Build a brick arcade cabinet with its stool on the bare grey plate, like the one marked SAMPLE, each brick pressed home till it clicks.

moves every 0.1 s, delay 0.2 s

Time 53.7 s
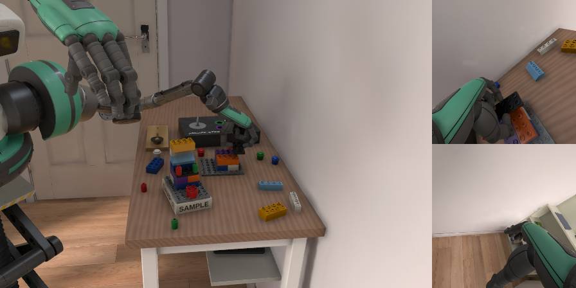C525 R465538366500600500584500446096t515488623i521606624m504606625r487607622l472604602e382533338 L521618493501600499400501494016t517475607i517433608m506455562r490458556l478458551e431605533

L489507503501498501500
L496504501
hold
hold
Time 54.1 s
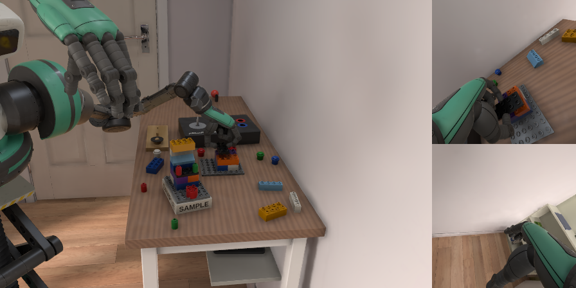C525 R465538366500600500584500446096t515488623i521606624m504606625r487607622l472604602e382532338 L511620495501600500401501486016t517475607i517433608m506455562r490458556l478458551e423611533

hold
L500504501497503501500
L501507501494505501500
L501506501
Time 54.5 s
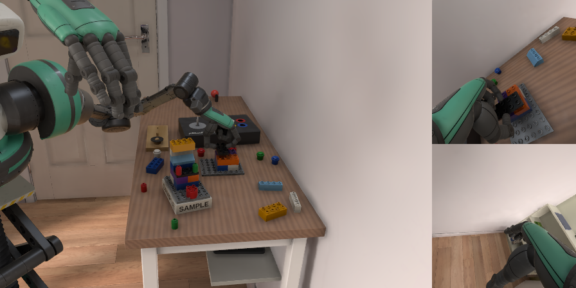C525 R465538366500600500584500446096t515488623i521606624m504606625r487607622l472604602e382532338 L511620495500600500401500486016t517475607i517433608m506455562r490458556l478458551e423611533

L500504501
L500503500500500499500
L500503500
L499503500
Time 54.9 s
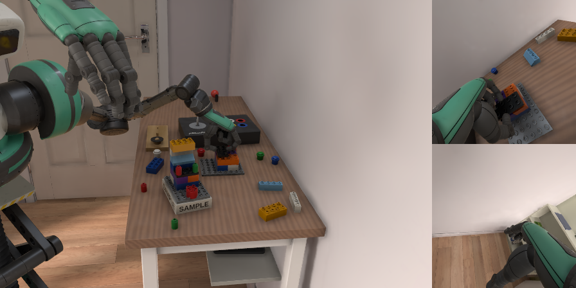C525 R465538366500600500584500446096t515488623i521606624m504606625r487607622l472604602e382532338 L511623495499600495400499491016t517475607i517433608m506455562r490458556l478458551e421613533

L499503500
L500505500
L500506500
hold
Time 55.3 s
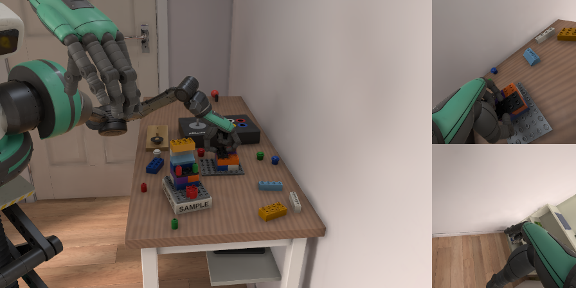C525 R465538366500600500584500446096t515488623i521606624m504606625r487607622l472604602e382532338 L511623495500600495400500491016t517475607i517433607m506455562r490458556l478458551e421614532

hold
L500503500t500492497i502510497r500499500
L499501500t500497499i501503499r500499500
L499500500t500501500i500499500r500501500
L500499500r500501500
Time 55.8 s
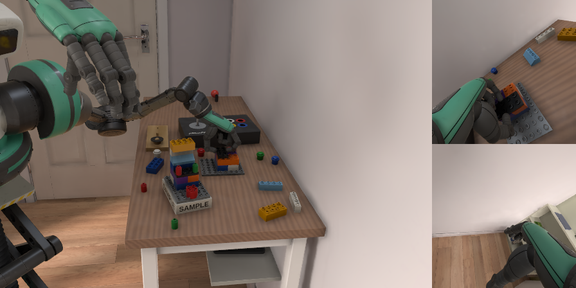C525 R464538366500600500584500446096t515488623i521606624m504606625r487607622l472604602e382532338 L511624495501600495400500491016t517475607i517433607m506455562r490458556l478458551e421614532

Lt499503500i499498500
L500498500t499503500i499497500
L499496500t499504500i499497500
L499493500t500497500i500503501m500501512r500502510l501503508
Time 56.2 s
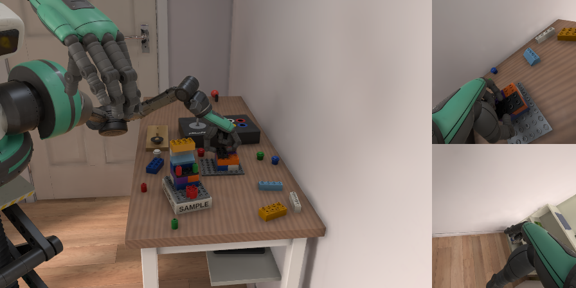C525 R465538366500600500584500446096t515488623i521606624m504606625r487607622l472604602e382532338 L511623495500600495400499491018t517476607i517431607m506455562r490458556l478458551e421614532

L500492500t501495500
L500493500i501505500
L500496500t501497500i501503500
Lt500498500i500502500
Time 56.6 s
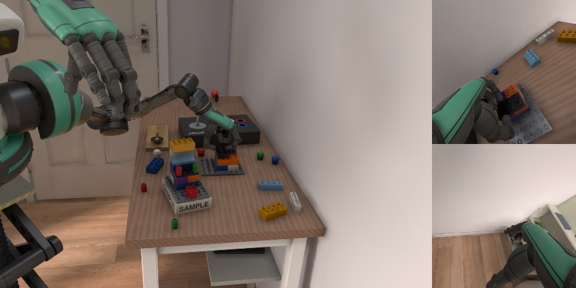C525 R465538366500600500584500446096t515488623i521606624m504606625r487607622l472604602e382532338 L511621495500600495400499491016t517476607i517432608m506457572r490460564l479461558e422613533

L500501500t500498500
L500504500t500501499i500502499
L500508500t500497498i501506497m500500498r500499498l500499499
L500510500t500500499i500501500m500500501r500499500l500499500
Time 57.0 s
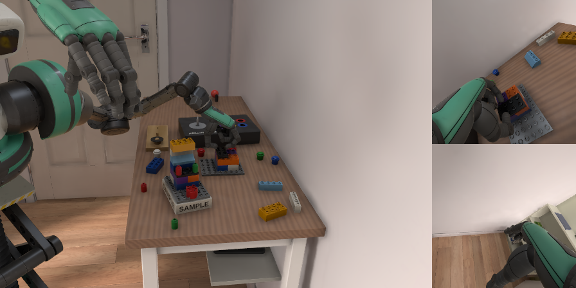C525 R465538366500600500584500446096t515488623i521606624m504606625r487607622l472604602e382532338 L511620495500600495400499491012t517472607i517435608m506456574r490460566l479461559e422613533

L499510500t500496499i500503499m500500499r500500499l500500499
L499513500t501493498i501506498m500500497r500500497l500500497
L500516500t501496499i501505499
L500518500t501496499m500500497r500500497
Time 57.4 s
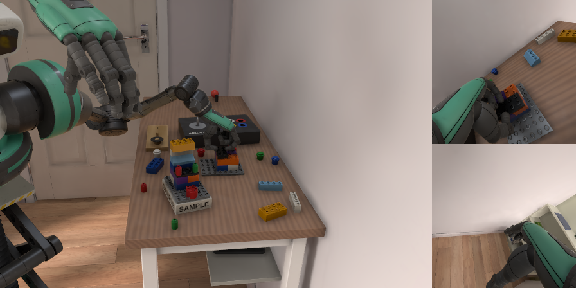C525 R464538366500600500584500446096t515488623i521606624m504606625r487607622l472604602e382532338 L511622495501600495400500490011t517472605i518436607m506457574r490459565l479461559e421614532

L500518500t501495499i501507499m500500497r500500497l501499498
Lm500500497l501499498
Lt500495500i501509499m500500497r500499498
Lt500494500
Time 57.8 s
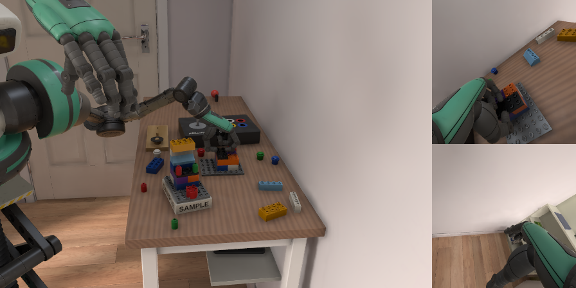C525 R464538366500600500584500446096t515488623i521606624m504606625r487607622l472604602e382532338 L511624495502600495400502491010t517471604i518434606m506456569r490460561l479460555e420615532

Lt500493499r500499499
L501511500i502510498l500500499
L501507500t501494499i501508499
L501503500t500498500i500503500l500500501
L501500500t500500499i500499500l500500501
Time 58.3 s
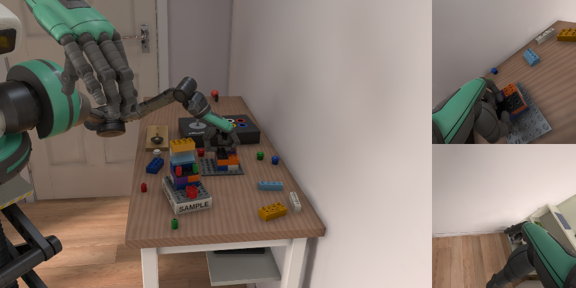C525 R464538366500600500584500446096t515488623i521606624m504606625r487607622l472604602e382533338 L511623495502600495400501490010t517471604i518434606m506456566r490459559l479460554e420615532

L501496500t500502500i500498500
L500491500i500497500
L500486500t499503500i499497500
L500484500t499507502i499494501m500500504r500500502l500500502
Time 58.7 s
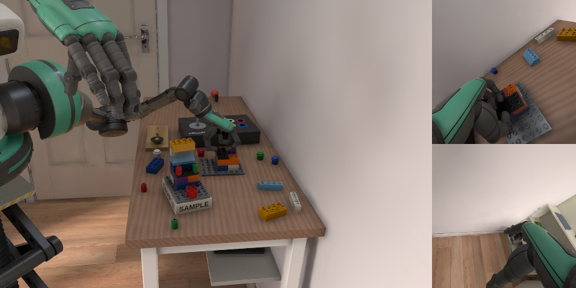C525 R465538366500600500584500446096t515488623i521606624m504606625r487607622l472604602e382532338 L511623495500600495400499491011t517472605i518434606m506456566r490458559l478460554e421614532

L500486500t499507501m500500506r500500503
L500488500i500496501m500500506r500500504
L500493500t500502500i500498501l500500502
L499497500m500500502r500500502
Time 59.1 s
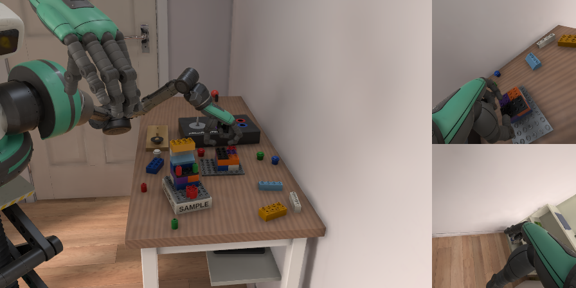C525 R465538366500600500584500446096t515488623i521606624m504606625r487607622l472604602e382532338 L511617495500600495400500491021t516478606i517428607m506457570r490459561l478460556e424612532

Lr500500502l500500502
hold
hold
Lt500502504i499496505m500500504l501501501
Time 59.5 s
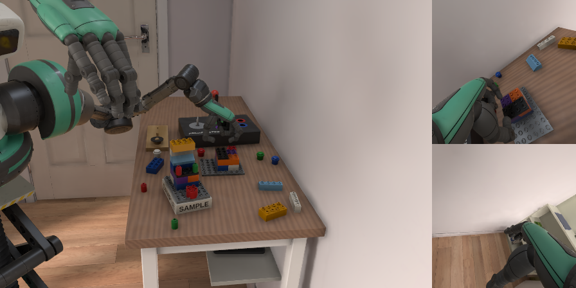C525 R465538366500600500584500446096t515488623i521606624m504606625r487607622l472604602e382532338 L511615495500600495400499491024t516480606i517426608m506457574r490459565l478460558e425611533

Lt501510513i501487514m499495523r500501500
Lt502520517i503476516m498472544r500501501
Lt499527511i506476509m499448542
Lt498521503i506485501m500446524
Li504494499m502467505
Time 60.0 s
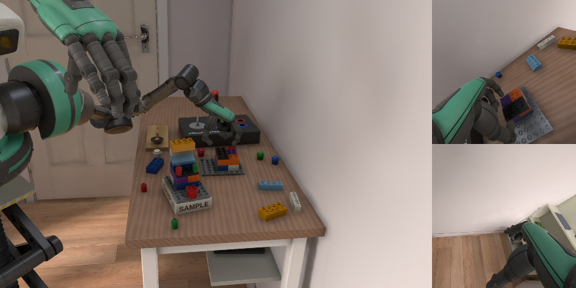C525 R465538366500600500584500446096t515488623i521606624m504606625r487607622l472604602e382532338 L511615495500600495400499491046t518491620i517410623m505450601r490459565l479461559e425611533

Lt499504499m502485500
hold
hold
hold
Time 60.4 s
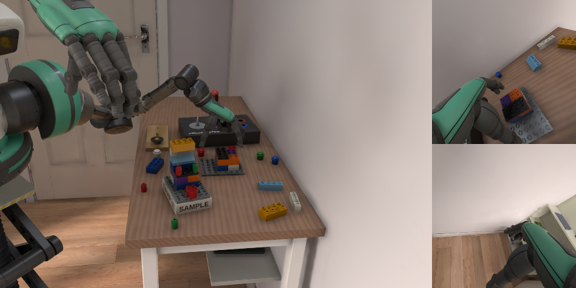C525 R465538366500600500584500446096t515488623i521606624m504606625r487607622l472604602e382532338 L511615495500600495400499491096t516512623i523394624m506396625r490460566l479461559e425611533

L501500502t500491501i500508501m500504500
L502501504t500485501i500514501m500510500
L503502507t500484501i500515501m500512500
L504503510500501500500t500486500i500513500m500512500
L505504513500503500500t500486500i500513500m500512500
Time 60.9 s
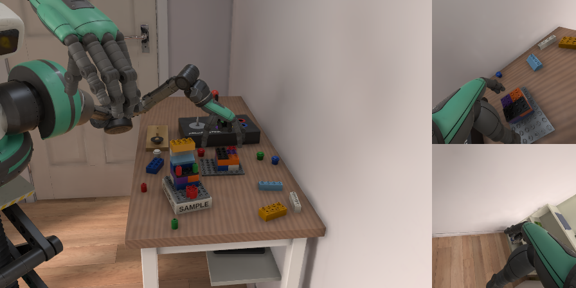C525 R465538366500600500584500446096t515488623i521606624m504606625r487607622l472604602e382532338 L511615496500600495400499491087t515503624i523403625m507399625r490460566l479461559e425612533

L506504515501506500500t500488500i500512500m500512500e497499502
L506505515501508500500t500495500i500505500m500512500e496499503
L506505516501508500500t500497500i500504500m500505500
L506505516501508499500m500505500
